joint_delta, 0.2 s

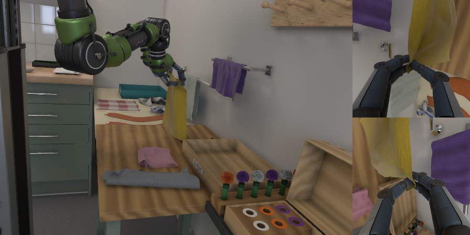R joints -47 8 103 2 -95 36, 486 151 279, 74 28 -62, 64 0 77, 0, tips 0 -4 146, 12 5 147, -12 5 147. L joints 34 -4 116 14 -110 -38, 486 362 279, 74 -23 -63, -65 0 -76, 0, tips 0 5 142, 12 -6 145, -12 -5 145. Torso joints 794. Camera 199 -919 455, 25 93 -28, 97 -23 10

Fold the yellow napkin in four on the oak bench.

R511499471531511496500t500519490i500484492m500484492 L487501473472503507500t500490495i500507497m500508497
